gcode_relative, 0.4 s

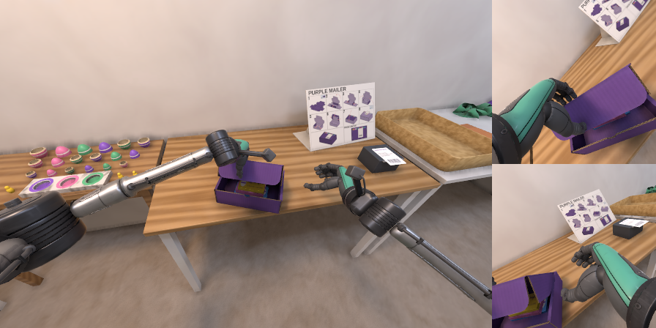R 530 -215 159, 58 60 -56, 77 -62 13, 61, tips 15 6 124, 21 82 125, 4 82 125, -12 84 122, -27 85 109. L 580 12 163, 20 -3 -98, -96 18 -20, 57, tips 16 -10 125, 21 -81 126, 4 -82 126, -12 -78 121, -28 -79 109. Base. Head 0 35. Camera 127 -1 559, 76 0 -65, 0 -100 0

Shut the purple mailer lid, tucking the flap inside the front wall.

T1 G91 G1 X2.3 Y-23.6 Z8.1 A-11.6 B7.6 C16.3 S55.8
T1 M100 (ring) 0.0 -1.0 0.2
T2 G91 G1 X0.5 Y-0.1 Z-17.6 A-0.2 B-1.2 C0.0 S54.6
T2 M100 (thumb) 0.5 -2.5 -0.1
T2 M100 (ring) -1.2 -0.1 0.0
